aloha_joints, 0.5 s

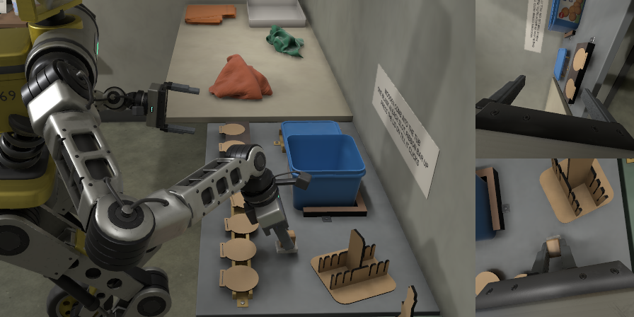R joints 35 67 -51 116 -132 71 53, 443 -319 43, 41 -5 -91, -12 -99 0, 20. L joints -48 8 -4 141 -143 12 -125, 327 166 104, 95 -26 -14, -14 4 -99, 110. Torso joints 268. Base. Camera 176 -1055 716, 19 83 -53, 98 -22 0
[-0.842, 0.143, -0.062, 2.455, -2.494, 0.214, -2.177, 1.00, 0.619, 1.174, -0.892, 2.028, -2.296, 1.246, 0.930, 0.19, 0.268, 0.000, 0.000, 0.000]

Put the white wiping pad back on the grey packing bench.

[-0.842, 0.141, -0.062, 2.455, -2.495, 0.215, -2.177, 1.00, 0.587, 1.182, -0.900, 1.992, -2.316, 1.197, 0.932, 0.13, 0.268, 0.000, 0.000, 0.000]
